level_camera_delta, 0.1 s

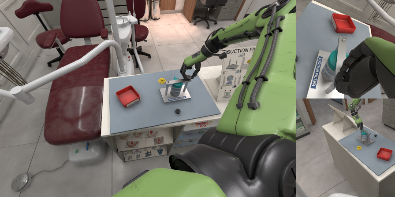R 222 503 512, 5 99 -13, -99 6 9, 17, tips 17 29 124, 22 63 124, 5 61 124, -10 41 62. Base. Camera 656, 0 81 59, 100 0 0

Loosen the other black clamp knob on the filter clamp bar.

R499500500507467497485t502533486i499484495m500486494r500500497 B500500500
